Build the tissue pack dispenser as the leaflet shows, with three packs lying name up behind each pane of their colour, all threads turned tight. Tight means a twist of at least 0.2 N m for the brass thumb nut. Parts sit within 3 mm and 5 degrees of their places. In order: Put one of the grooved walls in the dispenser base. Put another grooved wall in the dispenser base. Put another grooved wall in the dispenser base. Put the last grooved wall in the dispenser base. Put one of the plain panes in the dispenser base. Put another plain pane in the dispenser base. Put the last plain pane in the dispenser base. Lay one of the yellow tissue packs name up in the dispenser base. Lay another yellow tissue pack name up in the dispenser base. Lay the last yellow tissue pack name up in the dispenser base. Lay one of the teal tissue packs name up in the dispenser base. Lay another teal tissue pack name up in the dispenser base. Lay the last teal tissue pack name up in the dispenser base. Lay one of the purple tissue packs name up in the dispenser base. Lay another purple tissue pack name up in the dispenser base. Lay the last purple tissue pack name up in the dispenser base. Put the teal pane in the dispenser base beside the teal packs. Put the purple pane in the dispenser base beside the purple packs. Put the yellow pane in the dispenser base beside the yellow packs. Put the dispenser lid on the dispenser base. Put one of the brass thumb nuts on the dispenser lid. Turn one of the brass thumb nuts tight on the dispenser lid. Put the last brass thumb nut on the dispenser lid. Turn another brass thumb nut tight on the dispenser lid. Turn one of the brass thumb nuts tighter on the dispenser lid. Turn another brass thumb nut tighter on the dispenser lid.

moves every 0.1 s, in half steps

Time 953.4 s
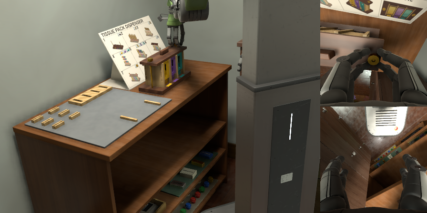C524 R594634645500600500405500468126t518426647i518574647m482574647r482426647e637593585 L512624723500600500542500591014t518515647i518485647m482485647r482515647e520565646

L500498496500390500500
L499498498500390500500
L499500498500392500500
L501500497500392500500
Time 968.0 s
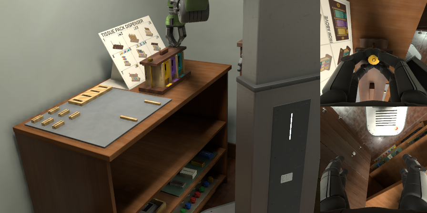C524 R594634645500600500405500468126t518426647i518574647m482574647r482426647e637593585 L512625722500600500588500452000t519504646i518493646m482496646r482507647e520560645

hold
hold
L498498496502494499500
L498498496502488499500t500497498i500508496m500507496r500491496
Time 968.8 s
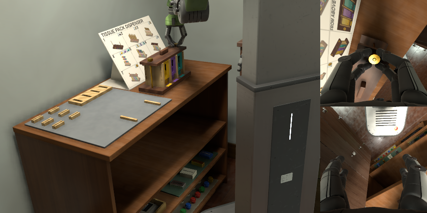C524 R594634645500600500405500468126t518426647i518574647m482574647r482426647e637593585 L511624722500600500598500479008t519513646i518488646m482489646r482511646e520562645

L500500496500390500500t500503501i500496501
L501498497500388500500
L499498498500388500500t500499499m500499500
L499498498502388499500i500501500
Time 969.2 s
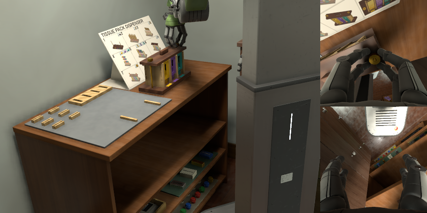C524 R594634645500600500405500468126t518426647i518574647m482574647r482426647e637593585 L511624722500600500583500556016t519516647i518484647m482486647r482515647e520565645

L501498497502388499500t500499500
L501500497500388500500
L501498497500388500500
L501498497500386500500
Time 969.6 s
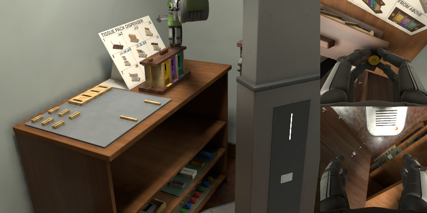C524 R594634645500600500405500468126t518426647i518574647m482574647r482426647e637593585 L512624722500600500506500600014t519515647i518485647m482485647r482515647e520568645

L501500497500388500500
L499498498500388500500
L499498498500388500500
L499498498500388500500
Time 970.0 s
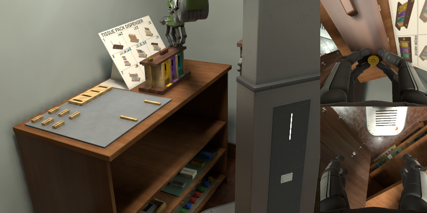C524 R594634645500600500405500468126t518426647i518574647m482574647r482426647e637593585 L511624722500600500432500573014t519515647i518485647m482485647r482515647e520570646

L501498497500388500500
L501498497502388499500
L499498498502388499500
L498500496499388498500
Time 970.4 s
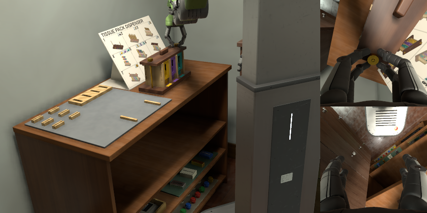C524 R594634645500600500405500468126t518426647i518574647m482574647r482426647e637593585 L512624722500600501400500501014t519515647i518485647m482485647r482515647e520572646

L498498496499388498500
L501498497500388500500
L501498497500388500500
L501498497500388500500
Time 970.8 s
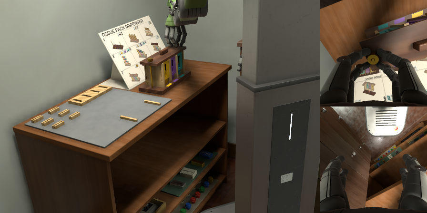C524 R594634645500600500405500468126t518426647i518574647m482574647r482426647e637593585 L512624722500600500431500428014t519515647i518485647m482485647r482515647e520572646

L498500496500388500500
L499498498500388500500
L499498498500388500500
L501498497500386500500
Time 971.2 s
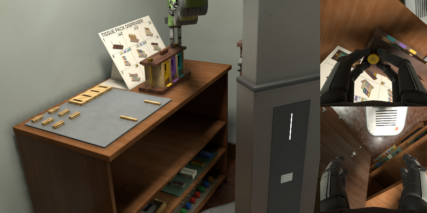C524 R594634645500600500405500468126t518426647i518574647m482574647r482426647e637593585 L511624722500600500494500400014t519515647i518485647m482485647r482515647e520573646

L501498497502388499500
L501498497502396499500
L498498496500432500500
L499498498
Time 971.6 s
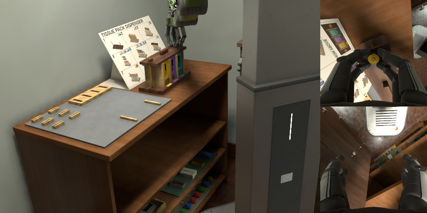C524 R594634645500600500405500468126t518426647i518574647m482574647r482426647e637593585 L512624722500600500559500420014t519515647i518485647m482485647r482515647e520574646

hold
hold
Lt500497500i500503500m500503500r500496500
L500498496500504500500t500495500i500505500m500505500r500494500
L500498496500506500500t500495500i500505500m500505500
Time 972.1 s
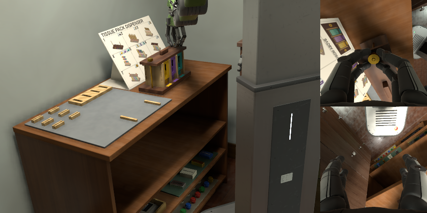C524 R594634645500600500405500468126t518426647i518574647m482574647r482426647e637593585 L512624722500600500560500420009t519512647i518487647m482487647r482512647e520573646

L499498498500506500500t500495500i500506500m500505500r500494500
L499498498500506500500t500494500i500501500m500505500r500494500
L501500497500512500500t500500499i500500499m500505500
L500500496500530500500t500498499i500504498m500502499r500497499
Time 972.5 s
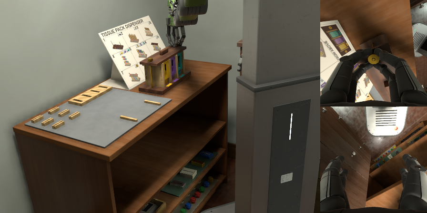C524 R594634645500600500405500468126t518426647i518574647m482574647r482426647e637593585 L512624722500600500555500417003t519508647i518489647m482492647r482506647e520573646

L498498496500550500500t500494497i500511496m500507496r500492496
L498498496502576499500t500494498i500510497m500506497r500493496
L499498498502598499500m500507497
L498498496500608500500t500495498i500509497m500508497r500492496
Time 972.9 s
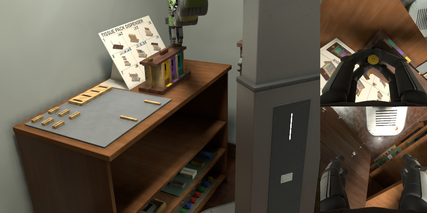C524 R594634645500600500405500468126t518426647i518574647m482574647r482426647e637593585 L512624722500600500507500400000t519506646i518493646m482493646r482506646e520573646

L498498496501610502500t500494498i500510496m500509496r500490496
L498498496501610502500t500493497i500512495m500510496r500489495
L498498496500610500500i500513494m500511495r500488494
L498498496500612500500t499492496i500514493m500513494r500487493
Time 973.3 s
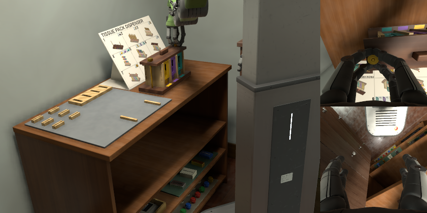C524 R594634645500600500405500468126t518426647i518574647m482574647r482426647e637593585 L512624722500600500434500425000t519505646i518493646m482494646r482505646e520573646

L498498496500612500500i500514494
L499498498500610500500r500487494
L501498497500610500500
L500498496500610500500
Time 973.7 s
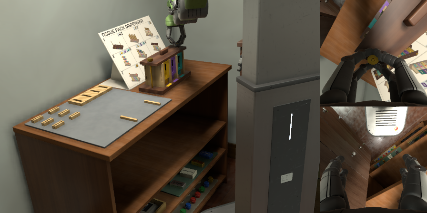C524 R594634645500600500405500468126t518426647i518574647m482574647r482426647e637593585 L512624722500600500400500496000t518504646i518493646m482494646r482505646e520571646

L500498496501612502500
L498498496501612502500
L500498496500610500500
L500498496500610500500
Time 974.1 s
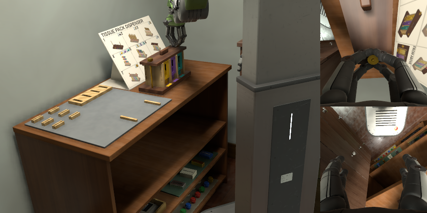C524 R594634645500600500405500468126t518426647i518574647m482574647r482426647e637593585 L512624723500600500427500569000t518505646i518493646m482494646r482505646e520570646

L497498495500612500500
L497498495500612500500
L498498496500610500500
L498498496500610500500
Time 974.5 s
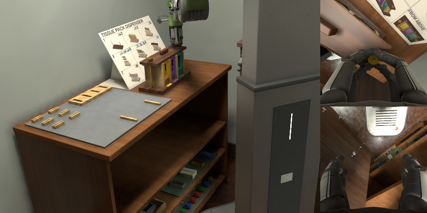C524 R594634645500600500405500468126t518426647i518574647m482574647r482426647e637593585 L512624722500600500489500599000t518505646i518493646m482494646r482506646e520568646

L497498495500610500500
L497498495500610500500
L498498496501610502500
L498498496502610499500
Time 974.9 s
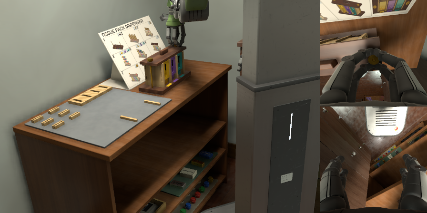C524 R594634645500600500405500468126t518426647i518574647m482574647r482426647e637593585 L512624722500600500571500571000t518505646i518494646m482495646r482506647e520565646

L497498495500612500500
L498498496500612500500
L498498496500610500500
L498498496500610500500
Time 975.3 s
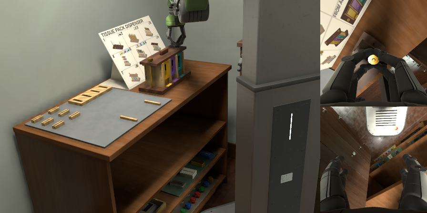C524 R594634645500600500405500468126t518426647i518574647m482574647r482426647e637593585 L512625722500600500600500498000t518505646i518494646m482495646r482506647e520562645

L498498496500604500500
L498496496500566500500
L497498495502526499500
hold
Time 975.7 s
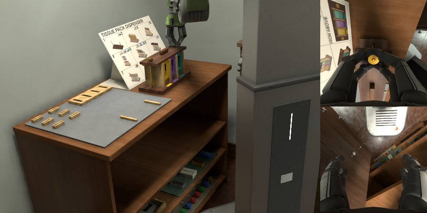C524 R594634645500600500405500468126t518426647i518574647m482574647r482426647e637593585 L512625722500600500587500450000t518505646i518494646m482495646r482506647e520560645

hold
L498498496500494500500t500493497m500511495
L498498496500488500500t500497498i500508496m500506497r500492496
L498498496500476500500t500504500i500499499m500498500r500502499
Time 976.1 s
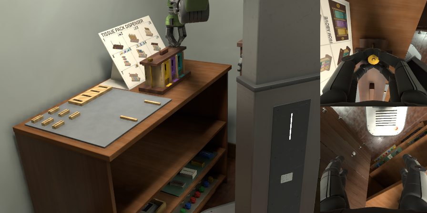C524 R594634645500600500405500468126t518426647i518574647m482574647r482426647e637593585 L512624722500600500588500452000t519505646i518494646m482494646r482506647e520561645

L498498496500458500500t500509501i500492500m500492501r500508500
L498496496500428500500t500508501i500491501m500492501r500509501
L498498496500402500500t500507501i500491501r500507501
L498500496500390500500t500503500i500496500
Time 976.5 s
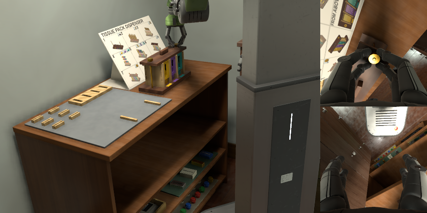C524 R594634645500600500405500468126t518426647i518574647m482574647r482426647e637593585 L511624722500600500600500499012t519514647i518486647m482487647r482514647e520563645

L501498497500388500500t500501500i500499500
L501498497500388500500m500499500
L502498499500388500500
L499498498500388500500
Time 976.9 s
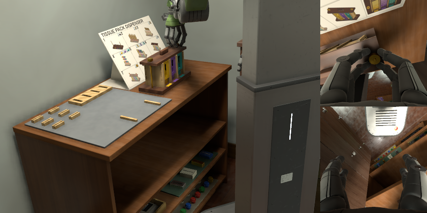C524 R594634645500600500405500468126t518426647i518574647m482574647r482426647e637593585 L511624722500600500570500572015t519515647i518485647m482485647r482515647e520566645

L501498497500388500500
L499500498500388500500
L501498497500388500500
L499498498500388500500
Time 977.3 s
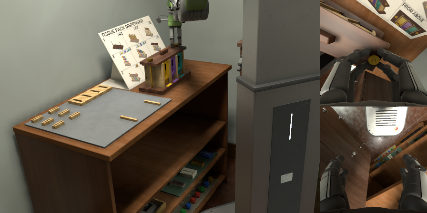C524 R594634645500600500405500468126t518426647i518574647m482574647r482426647e637593585 L511624722500600500496500600015t519515647i518485647m482485647r482515647e520568646

L501498497500388500500
L501498497500388500500
L500500496500388500500
L499498498500388500500
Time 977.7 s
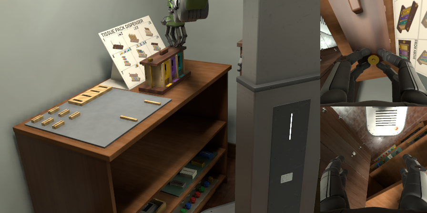C524 R594634645500600500405500468126t518426647i518574647m482574647r482426647e637593585 L512624722500600500432500573015t519515647i518485647m482485647r482515647e520570646

L499498498500388500500
L499498498500388500500
L500500496500388500500
L501498497500388500500
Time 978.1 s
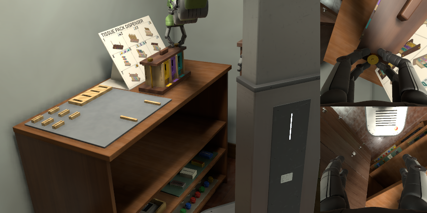C524 R594634645500600500405500468126t518426647i518574647m482574647r482426647e637593585 L511624722500600500400500501015t519515647i518485647m482485647r482515647e520572646

L501498497500386500500
L499498498500386500500
L499498498500388500500
L499498498500388500500
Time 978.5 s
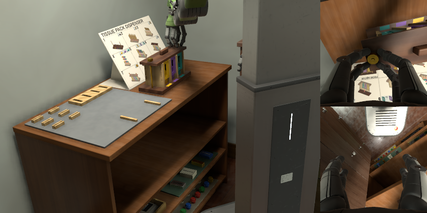C524 R594634645500600500405500468126t518426647i518574647m482574647r482426647e637593585 L512624722500600500439500421015t519515647i518485647m482485647r482515647e520572646

L501498497500388500500
L500498496502388499500
L500500496500388500500
L499498498500388500500
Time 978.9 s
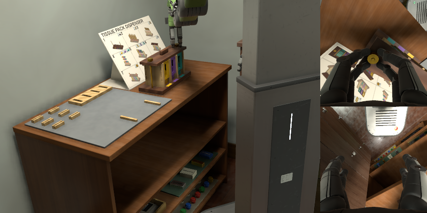C524 R594634645500600500405500468126t518426647i518574647m482574647r482426647e637593585 L512624722500600500515500401015t519515647i518485647m482485647r482515647e520573646

L499498498500396500500
L499498498500434500500
L499498498500474500500
L501498497
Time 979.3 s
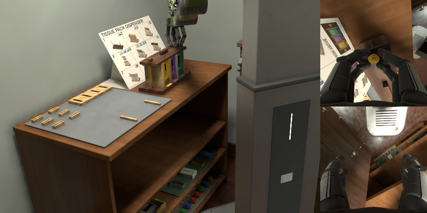C524 R594634645500600500405500468126t518426647i518574647m482574647r482426647e637593585 L511624722500600500561500421015t519515647i518485647m482485647r482515647e520573647

hold
Lt500497500i500503500m500503500r500496500
Lt500494500i500505500m500506500r500494500
L499498498500504500500i500505500
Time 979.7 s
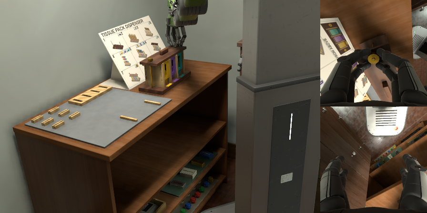C524 R594634645500600500405500468126t518426647i518574647m482574647r482426647e637593585 L512624722500600500561500421010t519513647i518487647m482487647r482512647e520573646

L499498498500506500500t500494500i500505500m500506500r500494500
L498498496502506499500t500494500i500501500m500506500r500494500
L500498496502506499500t500498499i500503499m500503499r500497499
L498498496501512502500t500496497i500508496m500506496r500494496
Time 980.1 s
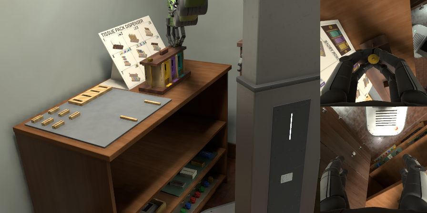C524 R594634645500600500405500468126t518426647i518574647m482574647r482426647e637593585 L512624722501600500557500418003t519508647i518489647m482493647r482507647e520574646

L499500498501530502500m500505497r500495497
L499498498500550500500t500495498i500508497m500506497r500494497
L498498496500578500500i500507498m500507497r500493497
L498498496500600500500i500505499m500506498r500494498
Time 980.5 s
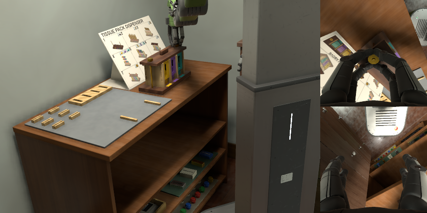C524 R594634645500600500405500468126t518426647i518574647m482574647r482426647e637593585 L512624722500600500525500403000t519506646i518492646m482494646r482506646e520573646

L500498496500612500500t499496498i500507497m500507497r500492497
L498498496500614500500t499495498i500508497m500509497r500491497
L498498496500616500500t499495498i500510496m500510496r500490496
L498498496500616500500t500494497i500511495m500511495r500489495
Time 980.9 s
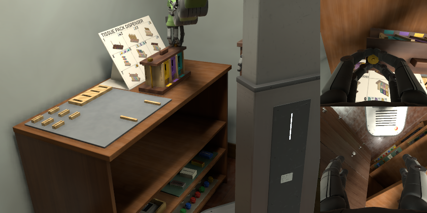C524 R594634645500600500405500468126t518426647i518574647m482574647r482426647e637593585 L512624722500600500446500416000t519505646i518492646m482494646r482506646e520573646

L498498496500614500500t500493497i500512495m500513494r500487494
L498498496500616500500
L498498496501616502500
L498498496501616502500i500513495
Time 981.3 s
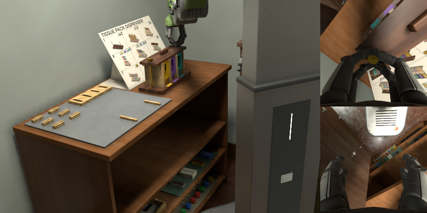C524 R594634645500600500405500468126t518426647i518574647m482574647r482426647e637593585 L512624722500600500401500483000t519504645i518493646m482494646r482505646e520572646

L500498496500614500500
L500498496500614500500i500513494
L498498496500616500500m500513494
L498498496500616500500
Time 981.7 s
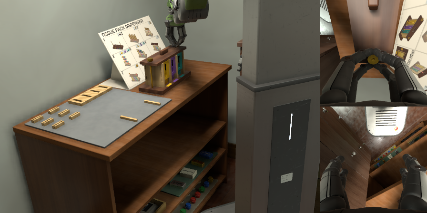C524 R594634645500600500405500468126t518426647i518574647m482574647r482426647e637593585 L512624723500600500421500561000t519505646i518493646m482494646r482506646e520570646

L497498495500614500500t500493496
L497498495501614502500
L498498496501616502500
L498498496500616500500
